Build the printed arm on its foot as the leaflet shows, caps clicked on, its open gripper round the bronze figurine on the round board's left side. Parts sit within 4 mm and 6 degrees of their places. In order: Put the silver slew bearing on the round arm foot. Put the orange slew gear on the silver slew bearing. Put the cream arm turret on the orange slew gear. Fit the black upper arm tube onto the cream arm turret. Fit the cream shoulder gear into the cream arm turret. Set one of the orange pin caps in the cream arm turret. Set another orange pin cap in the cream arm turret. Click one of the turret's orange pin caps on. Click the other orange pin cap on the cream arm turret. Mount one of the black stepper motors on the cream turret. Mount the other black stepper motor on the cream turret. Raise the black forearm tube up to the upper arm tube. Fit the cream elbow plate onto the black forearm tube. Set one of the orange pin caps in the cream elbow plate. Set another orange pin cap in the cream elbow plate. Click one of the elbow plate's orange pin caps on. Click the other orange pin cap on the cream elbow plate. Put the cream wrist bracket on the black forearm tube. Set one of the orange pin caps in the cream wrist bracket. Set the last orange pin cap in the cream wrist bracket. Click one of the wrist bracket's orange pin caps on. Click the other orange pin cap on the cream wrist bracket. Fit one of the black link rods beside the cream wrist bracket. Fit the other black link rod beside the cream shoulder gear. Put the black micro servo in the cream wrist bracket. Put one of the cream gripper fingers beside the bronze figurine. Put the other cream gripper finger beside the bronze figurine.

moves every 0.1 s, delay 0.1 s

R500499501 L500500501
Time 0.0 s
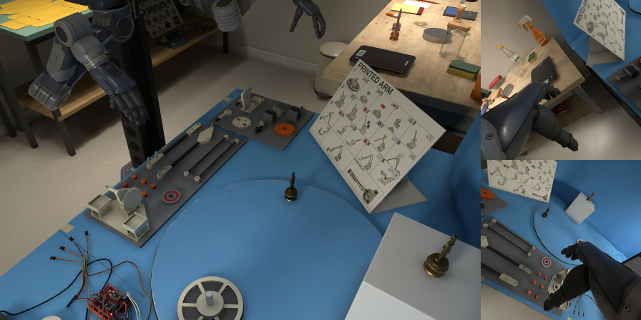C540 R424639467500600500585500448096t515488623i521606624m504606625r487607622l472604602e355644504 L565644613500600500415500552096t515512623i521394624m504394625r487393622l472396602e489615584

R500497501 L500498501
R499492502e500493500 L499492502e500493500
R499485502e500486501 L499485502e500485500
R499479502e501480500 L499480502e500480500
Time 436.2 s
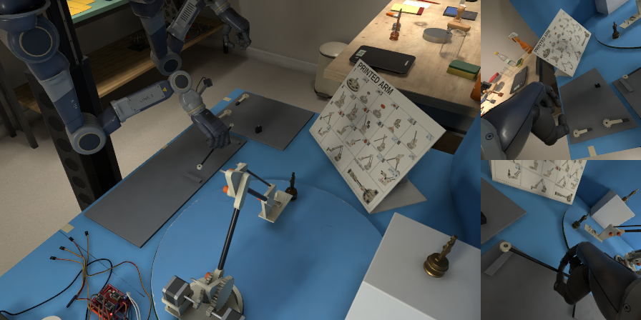C540 R481687486499600500584500446000t518537606i520552608m507545563r490543556l478542551e390654464 L498641568500600500408500540007t517469606i518437608m507456574r490459566l478461560e432652573

Re494499510
Re494499510
R498499497498499500500
R498496492496497500500
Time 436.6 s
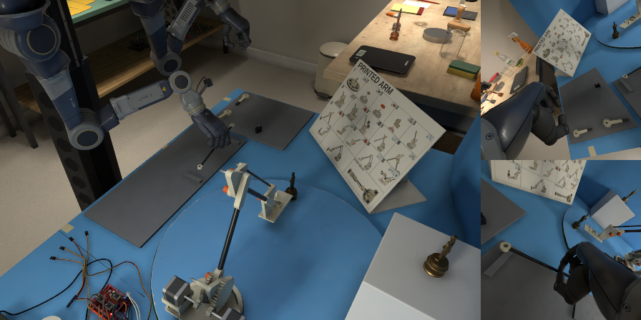C540 R481687486499600499584500447000t518537606i520552608m507545563r490543556l478542551e388654468 L497641568500600500408500540007t517469606i518437608m507456574r490459566l478461560e432652573

R498493486494494499500
R498491481491492499500
R497490477489491500500
R497488474487489500500
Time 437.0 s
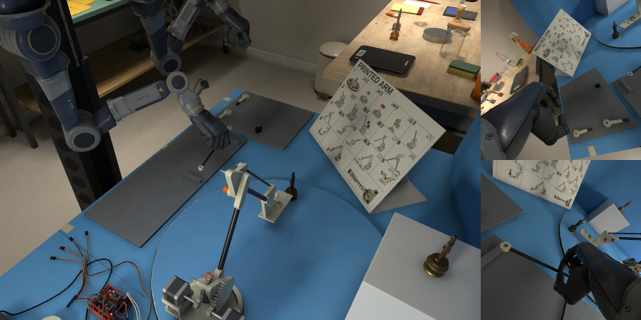C540 R480684479501599488589494455000t518537606i520552608m507545563r490543556l478542551e386655464 L498641567500600500408500540007t517469606i518437608m507456574r490459566l478461560e432652573

R497487472486488500500
R497487472486488500500
R496488472486488500500
R496488471486488499500
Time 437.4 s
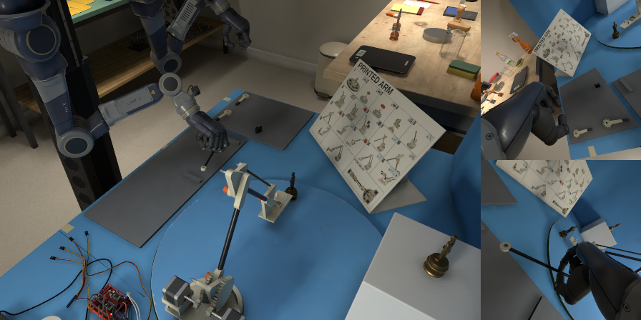C540 R480678466504595468596487474000t518537606i520552608m507545563r490543556l478542551e382655458 L498641568500600500408500540007t517469606i518437608m507456574r490459566l478461560e432652573

R496488472486488499500
R496488472486488500500
R497488471486489500500
R497488471487489500500t502505498i500496498
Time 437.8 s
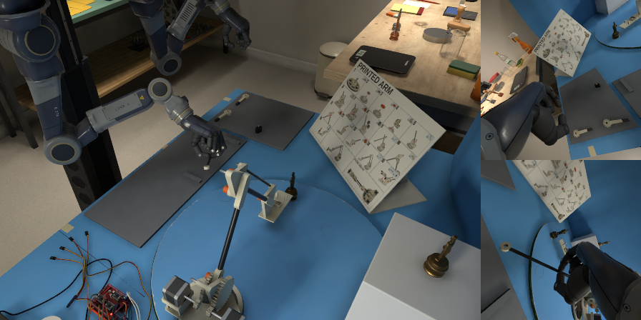C540 R478672451513584448599483498000t518537606i520552608m507545563r490543556l478542551e376655451 L497641568500600500408500540007t517469606i518437608m507456574r490459566l478461560e432652573

R496488471487488499500
R496488471486488499500
R496488471486488500500e484495479
R496488471486488500500
